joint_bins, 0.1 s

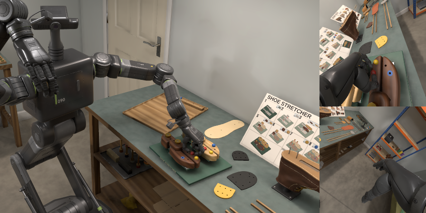R joints 128 48 -64 82 -94 115 -147, 423 -306 578, 0 0 -100, 100 0 0, 96, tips 15 -12 123, 21 106 124, 4 106 125, -13 107 122, -28 104 102. L joints 69 59 -79 99 44 -63 64, 544 332 78, 1 0 -100, -97 -25 -1, 12, tips 18 -28 106, 18 -66 108, 6 -43 68, -10 -40 60, -21 -39 54. Torso joints 303. Base. Camera 1285 -775 1022, -58 67 -47, 73 68 6

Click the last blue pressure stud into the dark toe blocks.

128 128 128 128 128 128 128 255 128 128 128 128 128 128 128 128 128 128 128 128 128 128 128 128 128 128 128 128 128 128 34 128 128 128 128 128 128 128 128 130 128 127 130 128 128 128 128 128 128 128
